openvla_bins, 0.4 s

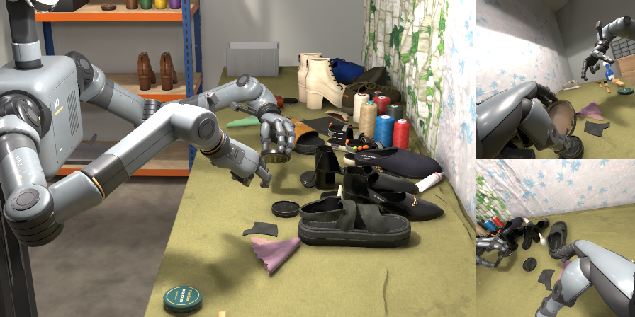R 5 26 1554, -8 37 92, 94 33 -6, 96, tips 17 -13 122, 29 106 123, 6 107 125, -13 40 67. L 96 -14 1807, -4 94 -34, -50 27 82, 72, tips 17 -4 124, 28 -93 125, 6 -93 125, -14 -42 56. Camera 1538, -2 -93 -37

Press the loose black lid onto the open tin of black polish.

141 112 161 183 137 146 255 128 128 128 128 128 128 128 128 128 128 128 128 115 119 105 69 125 133 152 128 128 128 128 128 128 128 128 128 128 128 128
